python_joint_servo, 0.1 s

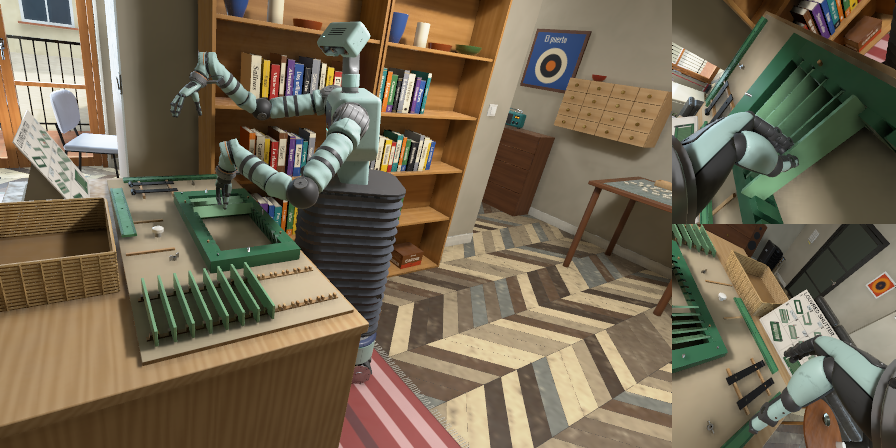R joints 77 17 -16 71 84 -113 32, 613 -24 301, 0 0 -100, 70 72 0, 81, tips 13 -10 103, 18 89 104, 3 90 105. L joints 32 50 -28 110 89 -98 13, 445 233 57, -7 28 -96, -50 82 28, 1, tips 13 -32 104, 21 -44 106, 6 -47 105. Torso joints 255. Base. Camera 275 1520 600, -15 -90 -40, -99 11 13
right.servo_j([1.346, 0.296, -0.287, 1.234, 1.471, -1.967, 0.559])
right.gripper.move(0.081)
right.move_thumb(0.013, -0.010, 0.103)
right.move_index(0.018, 0.089, 0.104)
right.move_middle(0.003, 0.090, 0.105)
left.servo_j([0.562, 0.876, -0.495, 1.922, 1.545, -1.702, 0.226])
left.gripper.move(0.001)
left.move_thumb(0.013, -0.032, 0.104)
left.move_index(0.021, -0.044, 0.106)
left.move_middle(0.006, -0.047, 0.105)
torso.move(0.255)
base.move(0.000, 0.000, 0.000)

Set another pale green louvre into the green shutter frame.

right.servo_j([1.347, 0.295, -0.287, 1.231, 1.470, -1.966, 0.558])
left.servo_j([0.433, 0.874, -0.386, 1.941, 1.516, -1.538, 0.054])
left.gripper.move(0.000)
left.move_thumb(0.016, -0.047, 0.100)
left.move_index(0.018, -0.035, 0.102)
left.move_middle(0.005, -0.039, 0.101)
